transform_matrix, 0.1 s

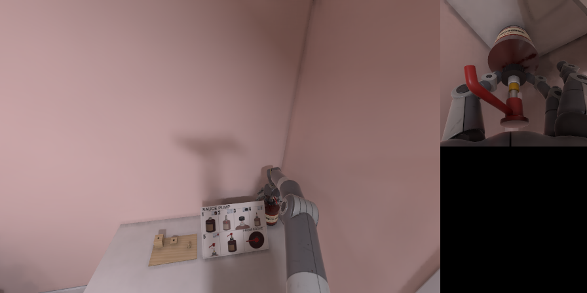R 862 -214 197, 24 -13 -96, 47 88 0, 44, tips 0 -34 176, 30 94 176, 0 32 178, -30 100 175. Base. Camera 36 156 979, 92 0 -39, 0 -100 0
matrix: -0.848 0.474 0.239 0.862 0.456 0.881 -0.128 -0.214 -0.271 0.001 -0.962 0.197; gripper: 0.044; thumb: 0.000 -0.034 0.176; index: 0.030 0.094 0.176; middle: 0.000 0.032 0.178; ring: -0.030 0.100 0.175
base: 0.000 0.000 0.000

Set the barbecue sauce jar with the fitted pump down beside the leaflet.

matrix: -0.850 0.466 0.247 0.861 0.449 0.885 -0.126 -0.213 -0.277 0.004 -0.961 0.196; gripper: 0.029; thumb: 0.000 -0.005 0.164; middle: 0.000 -0.012 0.158; ring: -0.030 0.099 0.175
